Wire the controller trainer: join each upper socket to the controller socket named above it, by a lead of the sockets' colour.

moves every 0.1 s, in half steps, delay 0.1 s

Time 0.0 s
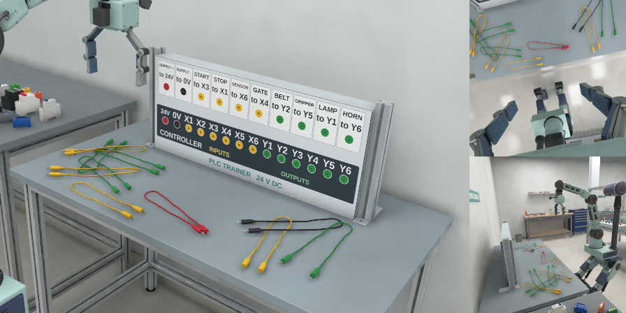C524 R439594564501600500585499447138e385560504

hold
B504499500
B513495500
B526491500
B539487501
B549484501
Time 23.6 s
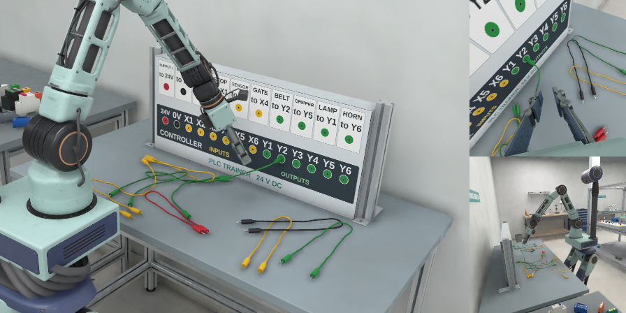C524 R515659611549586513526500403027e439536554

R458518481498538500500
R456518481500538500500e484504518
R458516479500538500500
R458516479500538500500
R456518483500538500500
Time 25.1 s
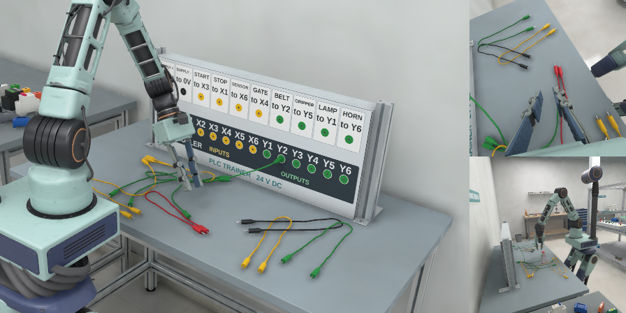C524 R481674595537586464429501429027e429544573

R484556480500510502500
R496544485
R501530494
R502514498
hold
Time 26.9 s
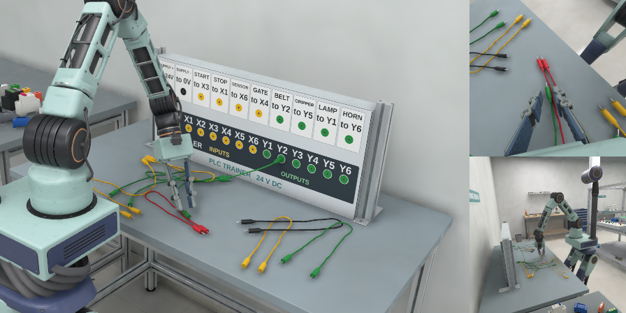C524 R478688592527587458416500446027e432553583

R500510500e509506505
R500510500e510506503
R500512498
R500512500
R500512500
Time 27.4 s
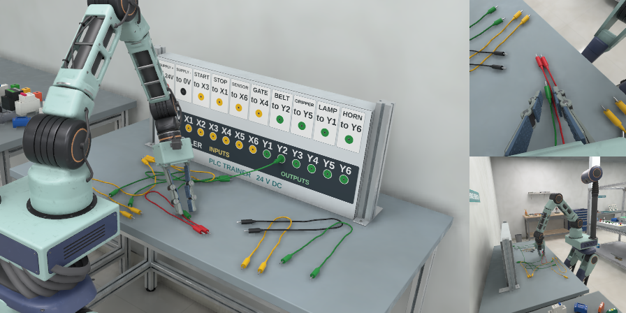C524 R478691592527587458416500446027e433555585

R500512500
R500500500
hold
hold
hold
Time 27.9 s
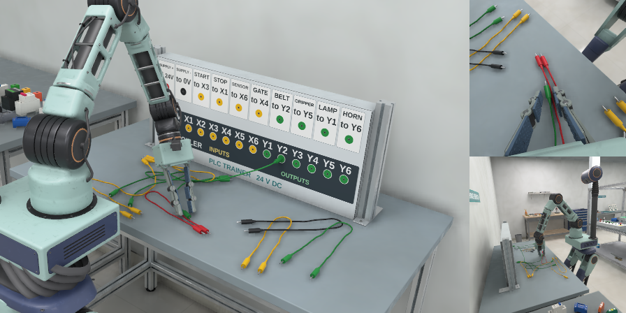C524 R478692592528587458416501446027e433555585

hold
hold
R502500500500500500473
hold
hold
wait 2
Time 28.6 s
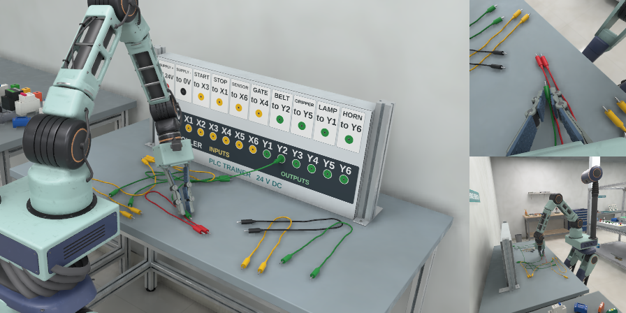C524 R478692592528587458416501446013e433555585

hold
hold
hold
R500488500
R502466502
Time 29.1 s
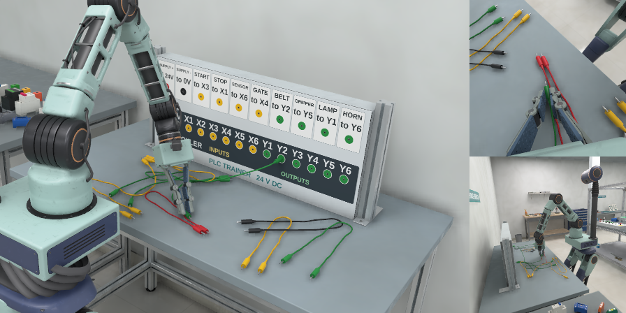C524 R478692592528586458416501445011e433555585

R507444505500494500500
R521434508500482502500
R529440511500472502500
R531452514500464500500
R529462513500462500500
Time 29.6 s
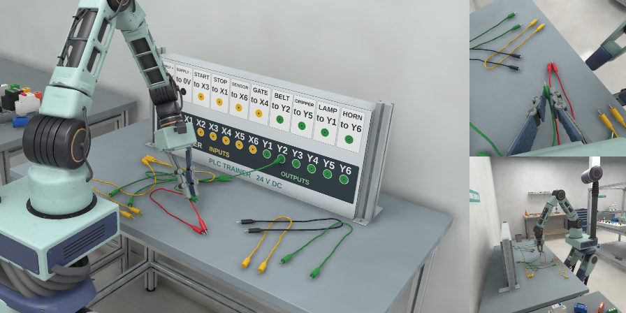C524 R482678594533587462425500434011e431547576

R531466514500462500500
R533466514500462500500
R533466514500462498500
R531466514500462498500
R533468514500460500500
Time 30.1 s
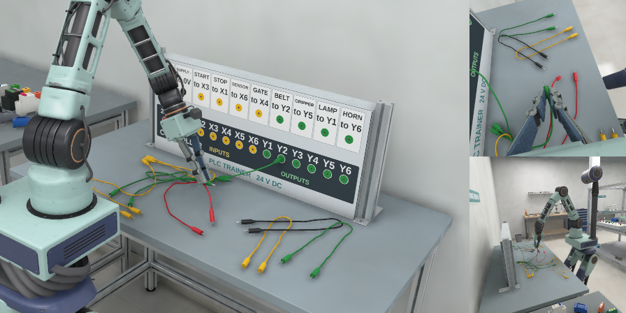C524 R490669598544587477453500412011e429540567

R533468514500460500500
R535466514500460500500
R535466514500460498500
R535468514500462498500
R535468514500462500500
